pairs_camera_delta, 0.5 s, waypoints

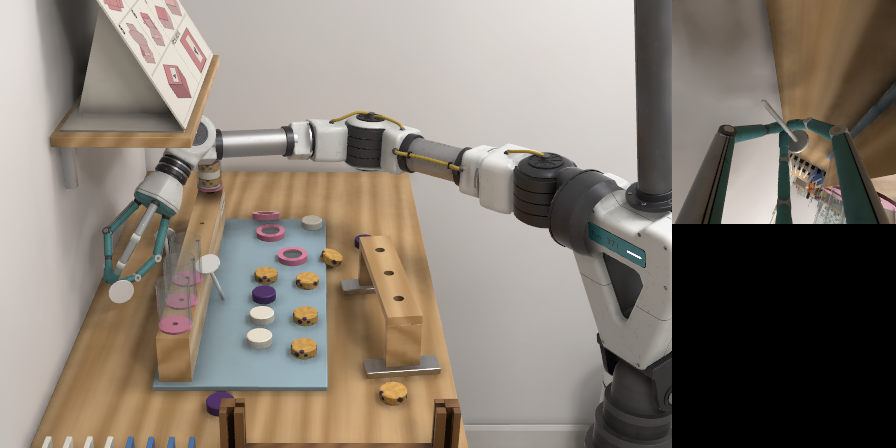R -381 94 1621, -42 86 -28, 89 32 -33, 4, tips 0 -7 198, 10 5 199, -6 3 198. Base. Camera 868, 1 -90 -43

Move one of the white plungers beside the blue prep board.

position x=+88 y=-87 z=+7 rotation rx=+11.4 ry=+10.2 rz=+9.6 grip=-4 thumb thumb_x=+1 thumb_y=+2 thumb_z=+0 index index_x=-11 index_y=-5 index_z=-4 middle middle_x=+7 middle_y=+0 middle_z=-2 | base forward=+0 left=+0 turn_left=+0.0
